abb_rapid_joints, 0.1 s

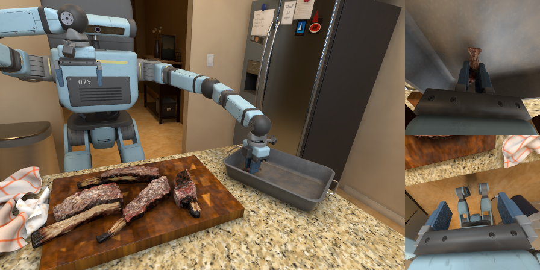R joints 112 24 -91 90 -70 98 -113, 584 -82 1241, 0 0 -100, 0 -100 0, 94. L joints 85 30 -94 35 93 -83 -85, 820 458 953, 0 0 -100, 100 -1 0, 15. Torso joints 290. Camera 1390 -77 1386, -81 44 -38, 45 89 7
T_ROB_R: MoveAbsJ [112.0,24.2,-91.0,90.1,-69.8,97.9,-112.9], vmax, fine, tool0;
T_ROB_R: g_MoveTo 94.0;
T_ROB_L: MoveAbsJ [85.4,29.8,-94.1,35.3,93.0,-83.3,-85.0], vmax, fine, tool0;
T_ROB_L: g_MoveTo 15.3;
Set_torso [289.9];

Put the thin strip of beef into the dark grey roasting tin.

T_ROB_L: MoveAbsJ [83.8,29.4,-93.6,34.6,92.4,-81.8,-85.2], vmax, fine, tool0;
T_ROB_L: g_MoveTo 13.8;
